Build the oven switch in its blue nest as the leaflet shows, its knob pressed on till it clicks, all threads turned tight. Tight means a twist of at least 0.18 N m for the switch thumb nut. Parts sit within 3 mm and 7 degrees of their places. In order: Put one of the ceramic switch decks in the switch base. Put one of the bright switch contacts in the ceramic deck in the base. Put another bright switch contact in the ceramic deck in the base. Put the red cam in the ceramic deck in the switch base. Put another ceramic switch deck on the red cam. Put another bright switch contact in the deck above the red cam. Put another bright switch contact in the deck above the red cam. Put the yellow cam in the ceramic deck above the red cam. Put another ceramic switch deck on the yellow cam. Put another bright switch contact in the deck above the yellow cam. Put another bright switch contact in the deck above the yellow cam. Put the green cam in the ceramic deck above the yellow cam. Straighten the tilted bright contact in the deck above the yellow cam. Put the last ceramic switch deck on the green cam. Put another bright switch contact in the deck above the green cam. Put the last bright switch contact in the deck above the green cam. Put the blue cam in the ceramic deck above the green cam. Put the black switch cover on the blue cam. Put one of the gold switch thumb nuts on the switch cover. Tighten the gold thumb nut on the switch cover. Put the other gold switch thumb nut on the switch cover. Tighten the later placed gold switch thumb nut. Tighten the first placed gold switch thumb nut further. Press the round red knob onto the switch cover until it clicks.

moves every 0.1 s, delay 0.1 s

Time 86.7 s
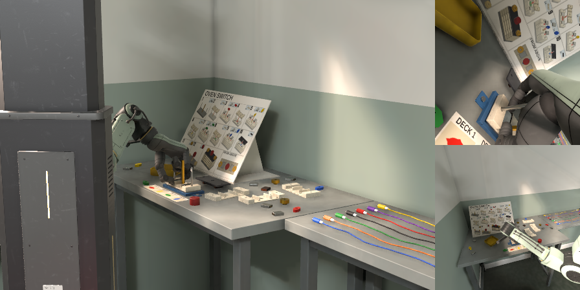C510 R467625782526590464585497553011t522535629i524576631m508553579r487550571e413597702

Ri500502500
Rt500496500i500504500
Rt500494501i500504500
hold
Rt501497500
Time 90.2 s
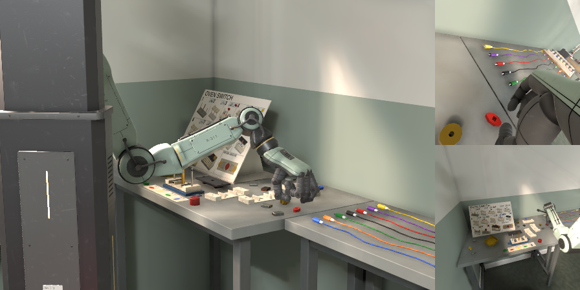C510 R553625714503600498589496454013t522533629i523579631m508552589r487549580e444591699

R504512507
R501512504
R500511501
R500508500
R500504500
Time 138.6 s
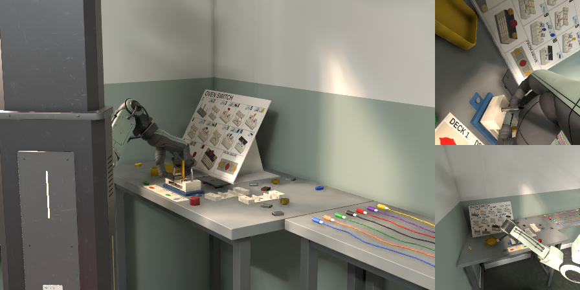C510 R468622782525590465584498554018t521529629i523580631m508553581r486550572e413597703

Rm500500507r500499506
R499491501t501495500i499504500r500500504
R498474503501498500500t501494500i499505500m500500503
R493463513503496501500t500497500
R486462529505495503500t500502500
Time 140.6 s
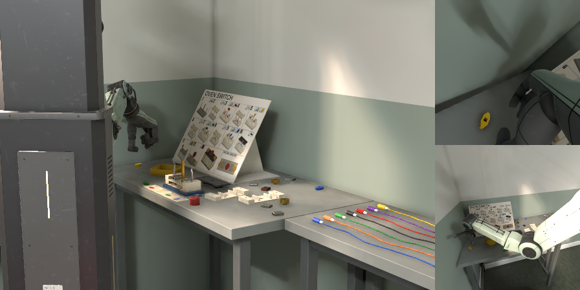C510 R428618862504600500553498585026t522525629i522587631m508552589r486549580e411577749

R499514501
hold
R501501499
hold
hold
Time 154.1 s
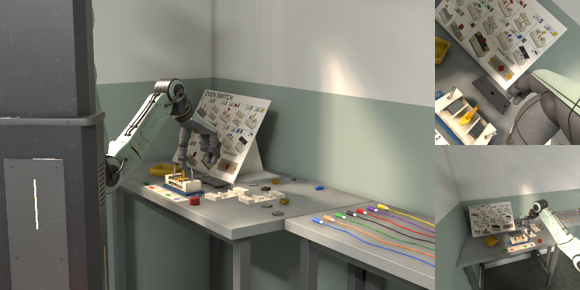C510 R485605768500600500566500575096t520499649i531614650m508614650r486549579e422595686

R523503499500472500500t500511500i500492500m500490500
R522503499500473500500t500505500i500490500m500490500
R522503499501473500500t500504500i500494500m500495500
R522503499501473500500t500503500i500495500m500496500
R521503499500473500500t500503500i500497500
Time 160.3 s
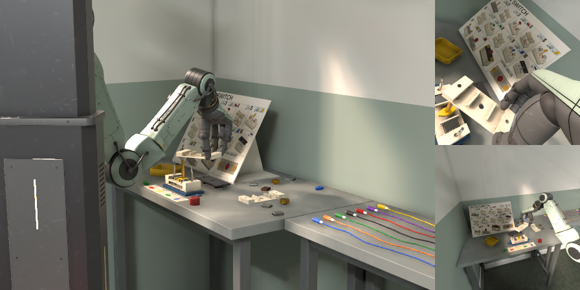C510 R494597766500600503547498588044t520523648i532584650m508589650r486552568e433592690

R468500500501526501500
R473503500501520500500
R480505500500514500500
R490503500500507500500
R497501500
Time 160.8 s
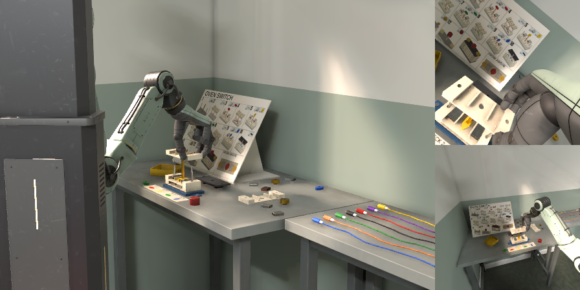C510 R479598766502600504579496561044t520523648i532584650m508589650r486552568e420596685

hold
hold
R501502499500499502500
R501504498501499503500
R501504498
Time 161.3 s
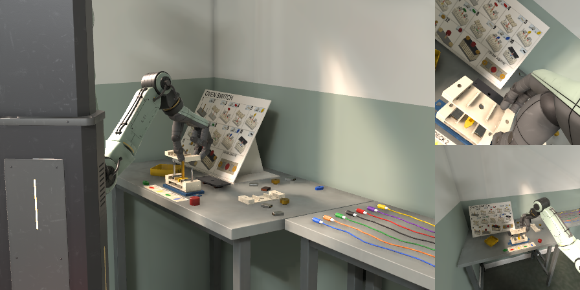C510 R478600766500600504580498560044t520523648i532584650m508589650r486552568e420596685

R500504499
R500505500
R500505500
R500506500
R500507500
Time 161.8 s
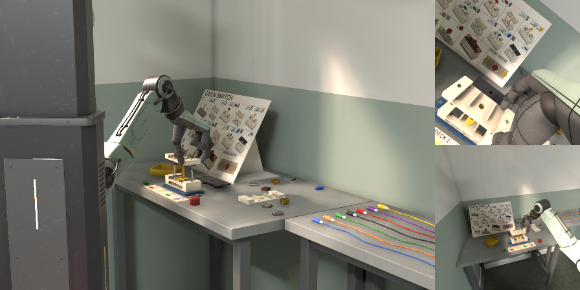C510 R478602766499600505580498560044t520523648i532584650m508589650r486552568e419596683

R500507500
R500506500
R500504500
hold
hold
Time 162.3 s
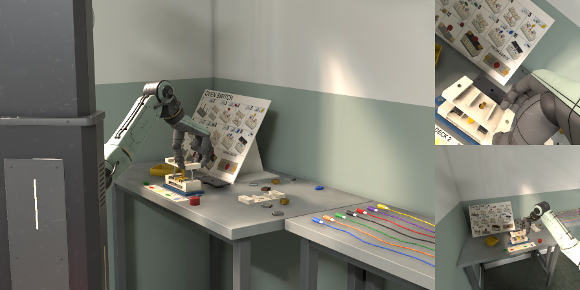C510 R478606766499600505580498560044t520523648i532584650m508589650r486552568e418596681

hold
R500501499
R500504499
R500505500
R500504500
R500503500
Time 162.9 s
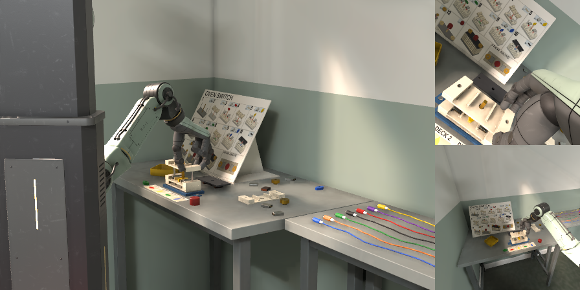C510 R478607765499600505580498560044t520523648i532584650m508589650r486552568e417597680

R500503500t502543486i496479494m500474490
R500503500
R500503500
hold
hold
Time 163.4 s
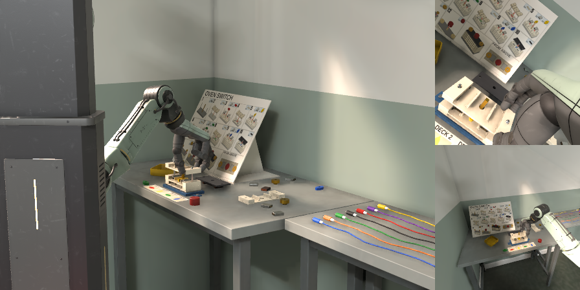C510 R478609765499600505580498560044t519523648i531584650m508589650r486552568e417597680

hold
R500502500501500501500t502536489i497483495m499478492r500500499
R500506500502500501500t501529493i498487496m500482494r500501499
R500511500t501521496i498490498m500485496
R500513500t500515498i499494499m501488497
R500512500t500513498i499496499m501490497
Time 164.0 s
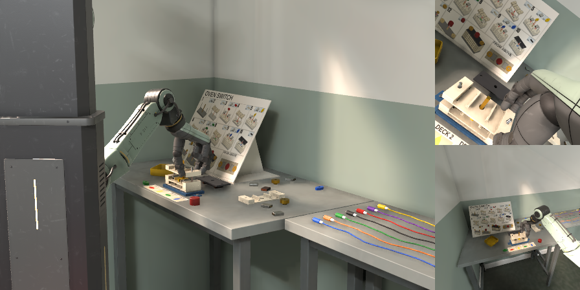C510 R478612766498600506580498560045t519522649i531584650m508589650r486552567e416597678

R500509499t500511498i499497499m500491497
Rt500510499i499498499m500492498
Rt500509499i499499499m500493498r500499501
R500500500t500508499
Ri499499500
Rt500506499m500495499
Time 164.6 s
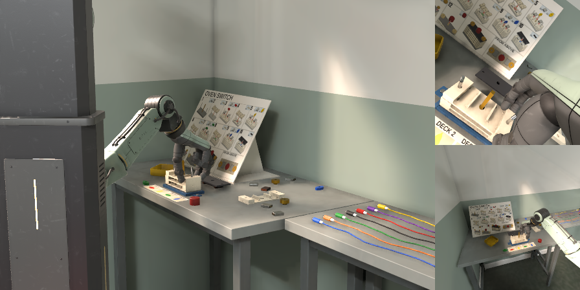C510 R478616765498600506580498560046t519521649i531584649m508589650r486552567e415597676

Rt500502500i500499500m500498500
R500501500t500499500i500501500m500501500
hold
Rt500499500i500502500m500501500
Rt500499500i500502500m500501500
Rt500497500i500505500m500503500
Rt500494500i500512500m500506500r500499503
Rt500494500i500517500m500507500r500498507
Rt500497500r501497508
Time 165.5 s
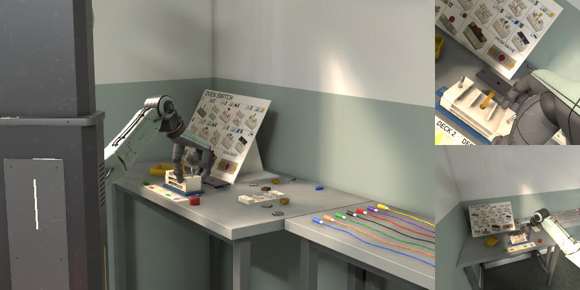C510 R478616765498600507580498560056t519517649i531590649m508594650r486551568e414597676

Ri500503501r500498507
Rr500499505
R500498500
R500494500r500500502
R500489500i500499500
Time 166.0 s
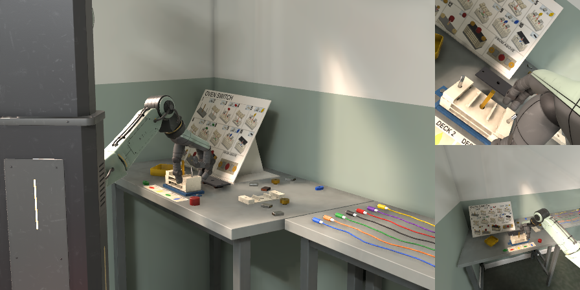C510 R478616765498600506580498560067t519513649i531600650m508599650r486548579e414597676

R500485500
R500484500
R500490500
hold
hold
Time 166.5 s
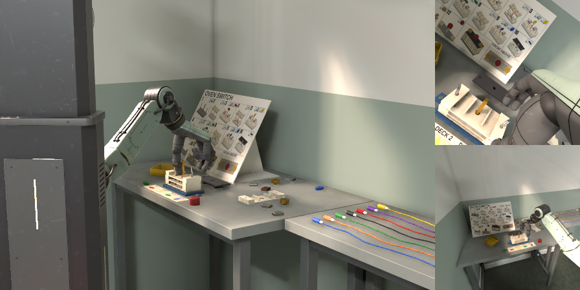C510 R478609765498600507580497560066t519513649i531599650m508599650r486548580e416597679

hold
Rt501497501i499504501m499494498
Rt500489501i495513501m498478487
Rt500481500i493519500m498462466
Rt500479498i491519497m500463451
Rt500485498i497512497m499481461
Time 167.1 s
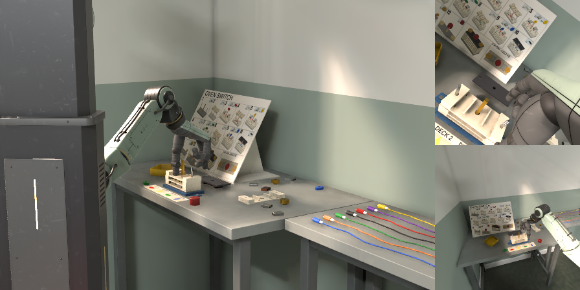C510 R478609765498600507580498560074t519498649i526616651m508565624r486548580e416597679

Ri497507498m501493477
Ri497502499m501499490
Ri497500500m501499495
hold
R505501495499500500500t500507501i499492501
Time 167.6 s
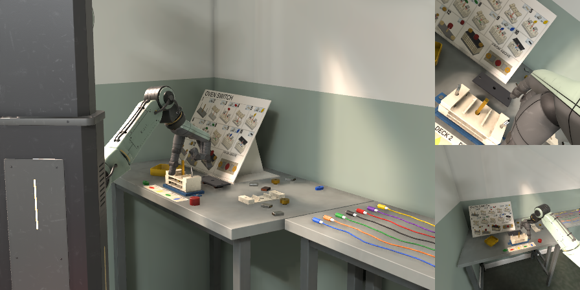C510 R478609765498600507580498560083t519487647i520625648m508553590r486548580e416597679

R518503483498501499500t501511501i500489501
R531505470497503497500t500512501i500489501
R540507461495504496500t500511500i500492500
R544509457494504496500t500510500i500491500
R545509456493504495500t500510499i500490499
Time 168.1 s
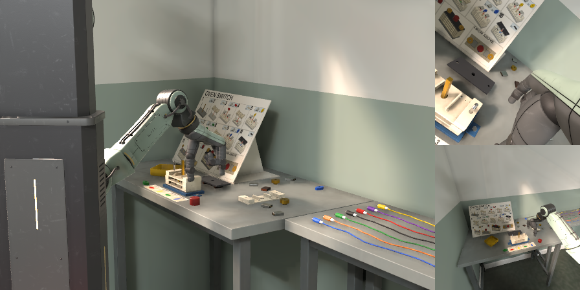C510 R493612751502600501582498557059t520503649i519610650m508552590r486548580e417597677

R546509456493504494500t500510495i500490493
R546509456493505495500t501511488i501490488
R546509455492505495500t502510483i502491484
R546509456492505494500i502491488
R546509456492505495500t501506492i501496493
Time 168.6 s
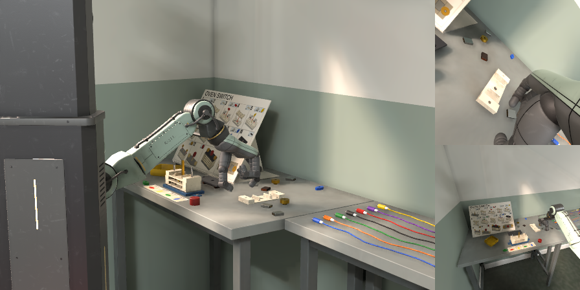C510 R519617727510599488586498550032t522520634i521591634m508552590r486548580e422597676

R546508456492505495500t501506497i501496498
R544507459493504495500t500504499i500496500
R536507465495503497500
R526505475497502498500i500498500
R513502488498501498500
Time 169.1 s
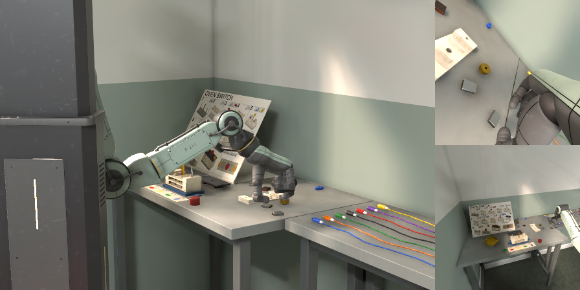C510 R542621705514596476590498544023t522526629i522585631m508552590r486548580e431595675

Rt500502499i500498499m500500499r500500499
Ri500500499m500500499r500501500
Ri500501500m500500501
Rm500500501r500500501
hold
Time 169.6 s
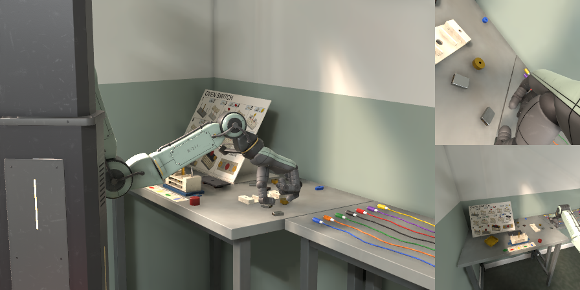C510 R544621703516596475590497544021t522528628i523584630m508552590r486549580e432595675

R499504503
R497509507
R496512508500501500500
R497511507
R498511505
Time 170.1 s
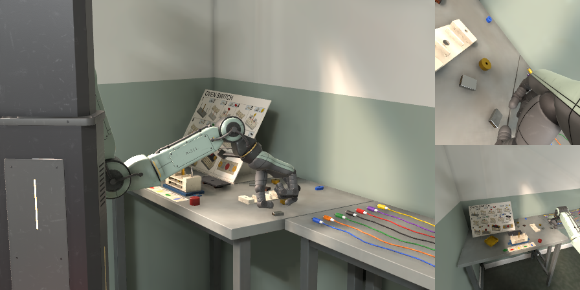C510 R542625706515596475590497543021t522528628i523585630m508552590r486548580e431595675

R499512502
R500509500
R500505500
hold
hold
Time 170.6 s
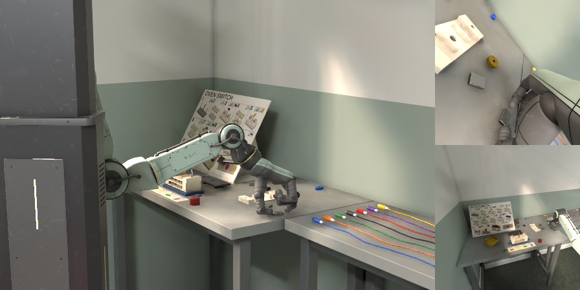C510 R542630707515596475590497543021t522528628i523585630m508552590r486548580e430595675

Ri500499500
Rt500504500i500496500
Ri500495500
Rt500504500i500495500
Ri500495500
Rt500502500i500495500
Rt500502500i501495500
